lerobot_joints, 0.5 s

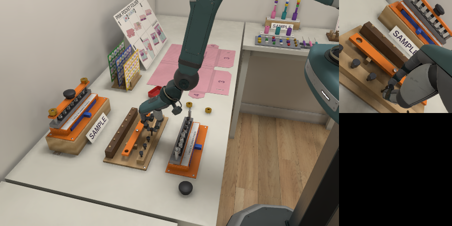R joints 10 62 107 -27 0, 589 -74 861, 0 0 -100, 99 -17 0, 2, tips 15 33 124, 16 56 125, 6 43 69. Torso joints 801. Base. Camera 469 657 1486, 6 -79 -60, -100 -8 0
{"j1.pos": 9.6, "j2.pos": 62.1, "j3.pos": 107.4, "j4.pos": -26.6, "j5.pos": 0.0, "grip.pos": 2, "thumb_x.pos": 15.1, "thumb_y.pos": 32.8, "thumb_z.pos": 124.2, "index_x.pos": 16.4, "index_y.pos": 55.5, "index_z.pos": 125.5, "middle_x.pos": 6.1, "middle_y.pos": 43.3, "middle_z.pos": 68.8, "t1.pos": 801.1, "forward.pos": 0.0, "left.pos": 0.0, "turn_left.pos": 0.0}

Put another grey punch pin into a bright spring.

{"j1.pos": 9.6, "j2.pos": 49.8, "j3.pos": 123.5, "j4.pos": -30.4, "j5.pos": 0.0, "grip.pos": 0, "thumb_x.pos": 16.1, "thumb_y.pos": 43.5, "thumb_z.pos": 121.1, "index_x.pos": 17.9, "index_y.pos": 45.4, "index_z.pos": 121.8, "middle_x.pos": 6.2, "middle_y.pos": 43.4, "middle_z.pos": 64.2, "t1.pos": 801.0, "forward.pos": -0.1, "left.pos": 0.0, "turn_left.pos": 0.0}
